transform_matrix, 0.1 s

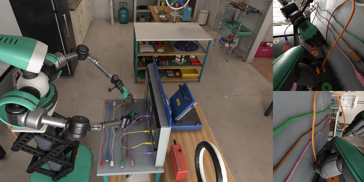R 652 68 792, 74 20 -64, -26 96 0, 1, tips 15 35 124, 16 59 126, 6 44 72, -10 40 64, -21 39 57. L 618 206 866, 77 1 -64, -1 100 -1, 2, tips 15 -34 124, 16 -58 126, 7 -45 63, -10 -43 56, -22 -42 51. Base. Camera 568 -888 1840, 5 78 -62, 100 -5 2
right matrix: -0.622 -0.263 0.738 0.652 -0.167 0.965 0.203 0.068 -0.765 0.003 -0.644 0.792; gripper: 0.001; thumb: 0.015 0.035 0.124; index: 0.016 0.059 0.126; middle: 0.006 0.044 0.072; ring: -0.010 0.040 0.064; little: -0.021 0.039 0.057
left matrix: -0.637 -0.014 0.771 0.618 -0.014 1.000 0.007 0.206 -0.771 -0.006 -0.637 0.866; gripper: 0.002; thumb: 0.015 -0.034 0.124; index: 0.016 -0.058 0.126; middle: 0.007 -0.045 0.063; ring: -0.010 -0.043 0.056; little: -0.022 -0.042 0.051
base: 0.000 0.000 0.000

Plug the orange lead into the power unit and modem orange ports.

right matrix: -0.625 -0.249 0.740 0.652 -0.160 0.969 0.190 0.068 -0.764 0.001 -0.645 0.794; gripper: 0.000; thumb: 0.017 0.050 0.119; index: 0.019 0.041 0.119; middle: 0.006 0.044 0.069; ring: -0.010 0.040 0.061; little: -0.020 0.039 0.055
left matrix: -0.637 -0.014 0.770 0.618 -0.013 1.000 0.007 0.206 -0.770 -0.006 -0.638 0.866; gripper: 0.000; thumb: 0.016 -0.044 0.121; index: 0.018 -0.048 0.123; middle: 0.007 -0.045 0.062; ring: -0.011 -0.042 0.056
